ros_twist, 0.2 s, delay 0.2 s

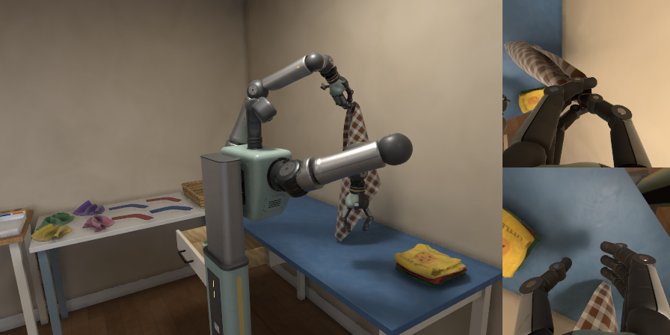R 360 -274 1021, 0 0 -100, -70 72 0, 44, tips 0 -32 145, 23 30 147, 0 30 147, -23 30 147. L 531 -73 1513, 67 -1 -75, 75 0 67, 0, tips 0 -1 140, 23 6 141, 0 -13 149, -23 4 142. Base. Camera -656 -1152 1559, 50 84 -21, 85 -52 -5

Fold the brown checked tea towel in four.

right_twist: {linear: {x: 0.000, y: 0.000, z: 0.000}, angular: {x: 0.00, y: 0.00, z: 0.00}}
right_gripper: {position: 0.045}
right_thumb: {thumb_x: 0.000, thumb_y: 0.000, thumb_z: 0.000}
right_index: {index_x: 0.000, index_y: 0.000, index_z: 0.000}
right_middle: {middle_x: 0.000, middle_y: 0.000, middle_z: 0.000}
right_ring: {ring_x: 0.000, ring_y: 0.000, ring_z: 0.000}
left_twist: {linear: {x: -0.008, y: 0.052, z: -0.032}, angular: {x: -0.01, y: 0.06, z: 0.00}}
left_gripper: {position: 0.000}
left_thumb: {thumb_x: 0.000, thumb_y: 0.000, thumb_z: 0.000}
left_index: {index_x: 0.000, index_y: 0.000, index_z: 0.000}
left_middle: {middle_x: 0.000, middle_y: 0.000, middle_z: 0.000}
left_ring: {ring_x: 0.000, ring_y: 0.000, ring_z: 0.000}
cmd_vel: {linear: {x: 0.000, y: 0.000}, angular: {z: 0.00}}
